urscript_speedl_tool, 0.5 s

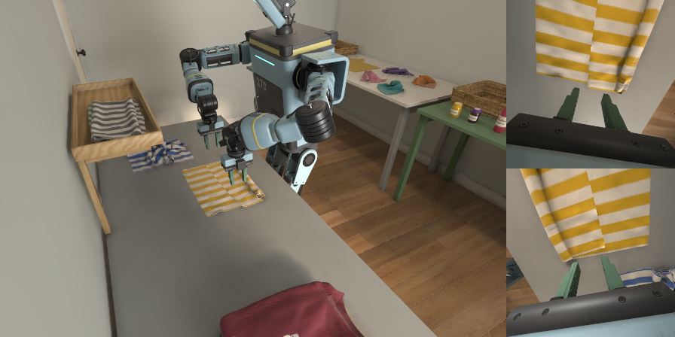R -187 695 1223, 2 100 2, -89 3 -45, 39. L -57 693 945, 2 100 2, 90 -3 44, 40. Base. Camera 1611, 0 56 83, 100 0 0

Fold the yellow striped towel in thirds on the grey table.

speedl(in_tool([-0.001, 0.144, 0.015, -0.03, 0.00, 0.00]), a=5) # right
rq_move(164) # right
speedl(in_tool([0.001, -0.142, 0.013, 0.04, 0.00, 0.00]), a=5) # left
rq_move(162) # left
set_base([0.000, 0.000, 0.000])
